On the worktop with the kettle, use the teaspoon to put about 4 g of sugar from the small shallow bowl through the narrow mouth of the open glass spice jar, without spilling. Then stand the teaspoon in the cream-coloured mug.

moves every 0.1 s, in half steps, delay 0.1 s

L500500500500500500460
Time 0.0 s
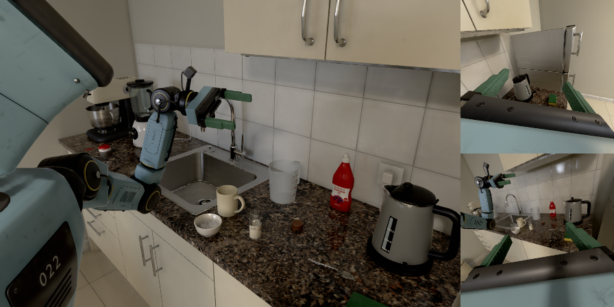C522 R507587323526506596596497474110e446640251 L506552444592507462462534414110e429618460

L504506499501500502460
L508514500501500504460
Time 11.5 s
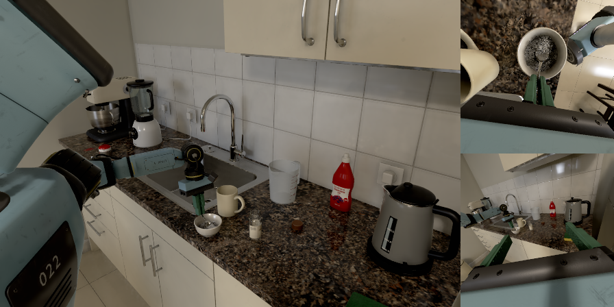C522 R507587323526506596596497474110e446640251 L468656488512597478421496439006e396605466

L497498503476500482500
L497498503478500483500
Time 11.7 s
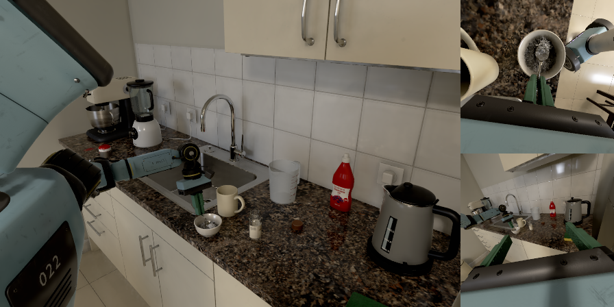C522 R507587323526506596596497474110e446640251 L468656488519593469421496439006e396607465

L497498505478500483500
L495500506476500482500
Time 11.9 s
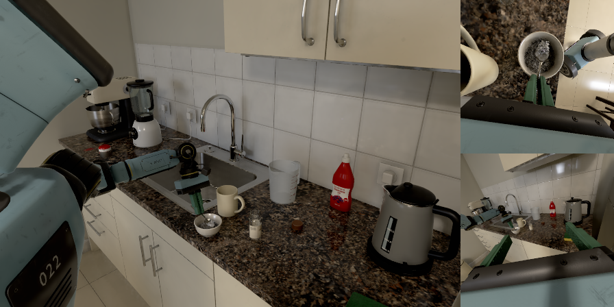C522 R507587323526506596596497474110e446640251 L468655489525589462421496439006e396608464

L495502506475500480500
L497502503473500479500
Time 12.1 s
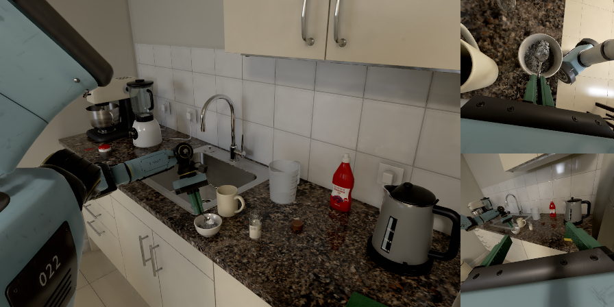C522 R507587323526506596596497474110e446640251 L467655489529585456421496439006e396609464

L499502502470500477500
L499504502470500477500
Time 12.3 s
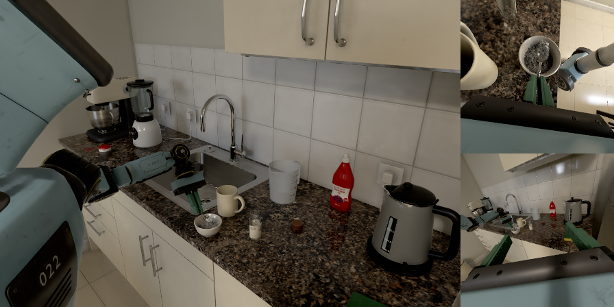C522 R507587323526506596596497474110e446640251 L467656490536577448420496440006e398611464

L500504500473500479500
L499502498478500483500
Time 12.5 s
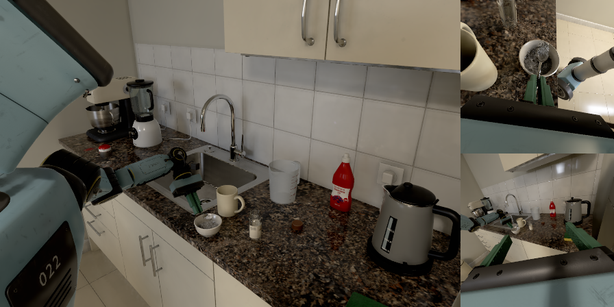C522 R507587323526506596596497474110e446640251 L467656490542567439420497440006e401612463

L501500498486500489500
L504496499e502492506
